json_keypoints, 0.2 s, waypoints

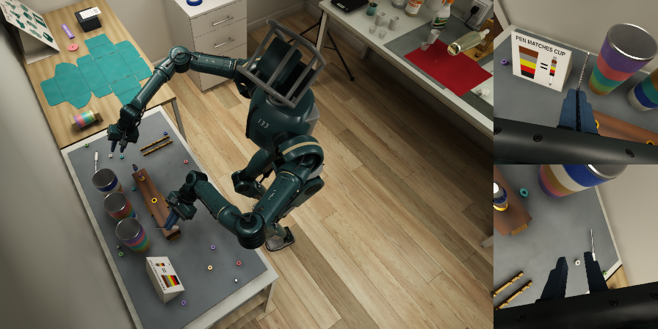R 675 -171 166, 52 0 -86, 86 0 52, 26. L 542 227 155, 69 35 -63, 42 -90 -5, 2. Base. Camera 408 753 1287, -17 -51 -84, -95 32 -1
{"right": {"points": [612.5, -171.8, 268.6, 655.1, -171.5, 154.1, 694.3, -171.4, 177.8]}, "left": {"points": [459.2, 184.7, 230.7, 546.3, 217.1, 154.0, 536.8, 237.4, 155.0]}, "base": [0.0, 0.0, 0.000]}

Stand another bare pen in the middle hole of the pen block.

{"right": {"points": [622.4, -188.4, 254.7, 668.8, -180.3, 142.0, 705.9, -192.6, 165.7]}, "left": {"points": [459.5, 119.2, 215.9, 558.5, 160.3, 161.1, 549.4, 178.1, 161.6]}, "base": [-0.2, -0.3, 0.000]}
